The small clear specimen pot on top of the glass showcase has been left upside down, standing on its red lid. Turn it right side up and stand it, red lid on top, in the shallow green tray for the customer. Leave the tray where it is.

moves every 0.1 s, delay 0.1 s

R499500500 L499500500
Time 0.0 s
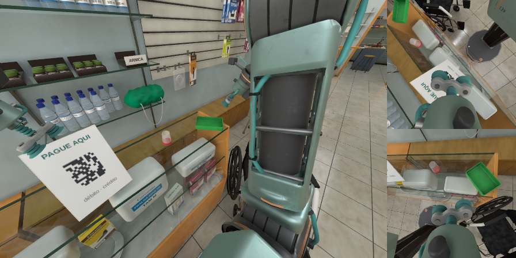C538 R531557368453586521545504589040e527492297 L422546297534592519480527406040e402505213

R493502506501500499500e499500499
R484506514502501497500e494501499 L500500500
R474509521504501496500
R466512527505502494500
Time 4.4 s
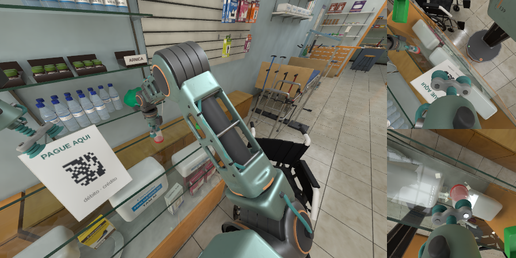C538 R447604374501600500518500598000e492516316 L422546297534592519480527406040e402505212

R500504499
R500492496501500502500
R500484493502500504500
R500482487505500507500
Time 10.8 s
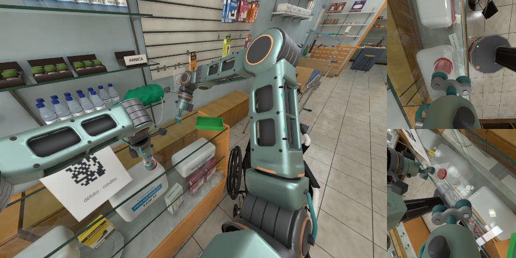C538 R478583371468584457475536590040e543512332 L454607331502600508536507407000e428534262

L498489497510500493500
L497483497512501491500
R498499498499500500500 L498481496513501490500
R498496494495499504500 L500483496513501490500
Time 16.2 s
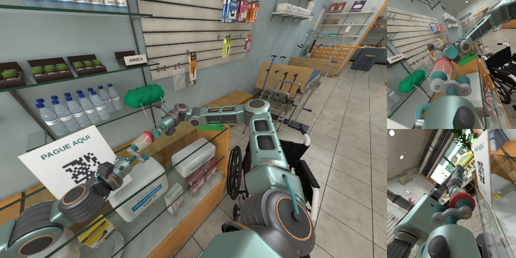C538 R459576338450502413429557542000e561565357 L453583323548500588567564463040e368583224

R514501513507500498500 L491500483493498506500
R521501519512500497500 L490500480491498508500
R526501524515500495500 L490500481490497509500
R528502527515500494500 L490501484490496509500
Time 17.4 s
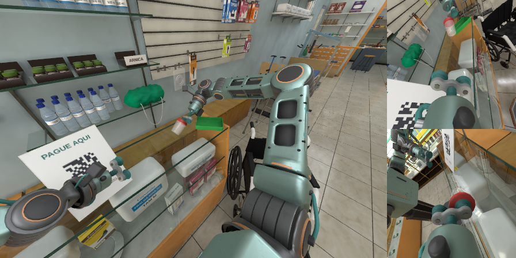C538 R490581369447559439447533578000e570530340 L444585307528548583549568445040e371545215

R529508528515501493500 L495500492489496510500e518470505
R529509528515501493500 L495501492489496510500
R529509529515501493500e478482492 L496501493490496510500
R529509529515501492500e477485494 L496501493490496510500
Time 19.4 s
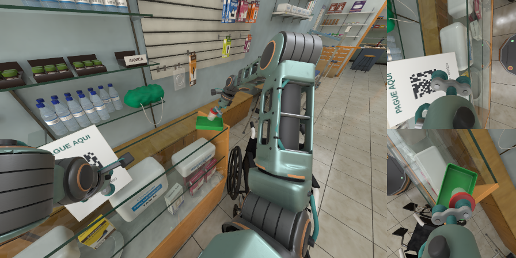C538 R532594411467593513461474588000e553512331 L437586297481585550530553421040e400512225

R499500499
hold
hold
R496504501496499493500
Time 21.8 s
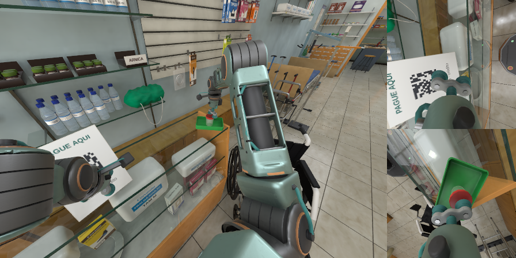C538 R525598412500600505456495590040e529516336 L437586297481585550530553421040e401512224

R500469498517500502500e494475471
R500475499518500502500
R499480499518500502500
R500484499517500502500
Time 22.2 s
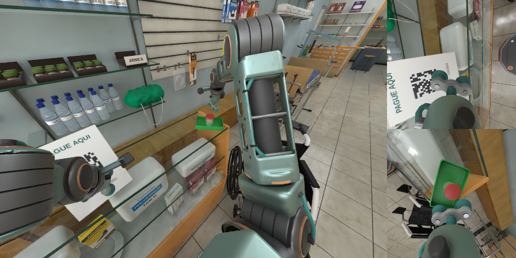C538 R525585412497595530456472585040e528506324 L437586297481585550530553421040e401512225

R501490500511500501500
hold
hold
hold
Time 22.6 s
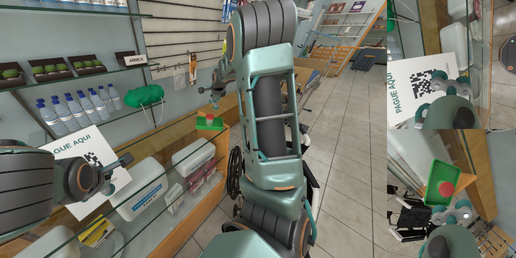C538 R525581412495591542457460581040e527502318 L437586297481585550530553421040e401512225

hold
hold
hold
hold
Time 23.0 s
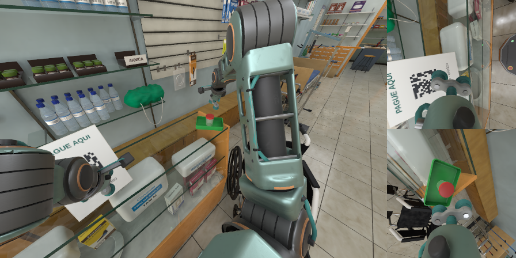C538 R525582412496591542457461581040e527502318 L437586297481585550530553421040e401512225

hold
hold
hold
hold
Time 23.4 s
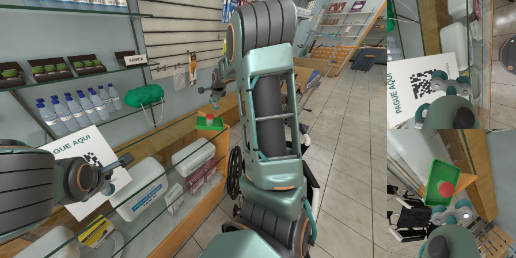C538 R525582412496591542457461581040e527502318 L437586297481585550530553421040e401512225

hold
hold
hold
hold
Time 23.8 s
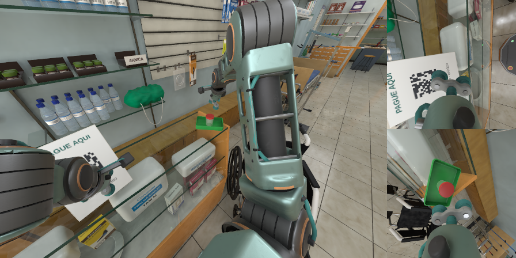C538 R525582412496591542457461581040e527502318 L437586297481585550530553421040e401512225

done
